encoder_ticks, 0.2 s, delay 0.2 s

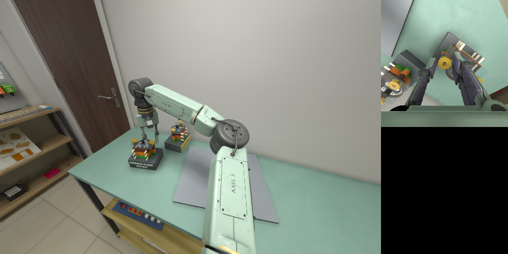R joints -2 105 -75 82 -76 106 -139, 619 385 948, 0 0 -100, -72 69 0, 34. Torso joints 561. Base. Camera 240 34 1314, 79 32 -52, 37 -93 0
2029,3247,1193,2977,1181,3258,468,34,561,0,0,2048

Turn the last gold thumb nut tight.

2032,3260,1179,2977,1195,3245,178,18,560,0,0,2048
